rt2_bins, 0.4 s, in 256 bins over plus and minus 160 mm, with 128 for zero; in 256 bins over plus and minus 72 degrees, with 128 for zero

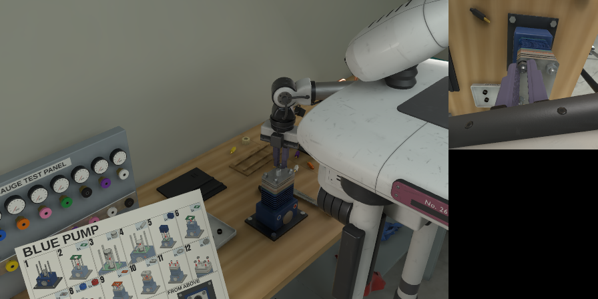R 533 -108 1005, 1 1 -100, -94 -33 -1, 12. Base. Camera -176 713 1751, 64 -55 -54, -67 -74 -3

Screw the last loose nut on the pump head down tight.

0 128 128 128 128 129 38 234 128 128 128
